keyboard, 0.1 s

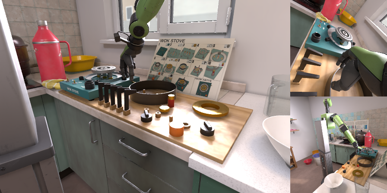R -75 171 702, 1 100 -1, -44 2 90, 50, tips 15 14 124, 23 79 125, 6 79 125, -10 41 66. Base. Camera 1097, -1 35 94, 100 2 0

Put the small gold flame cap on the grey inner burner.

> d13 f6 s17 k1 q2 j1
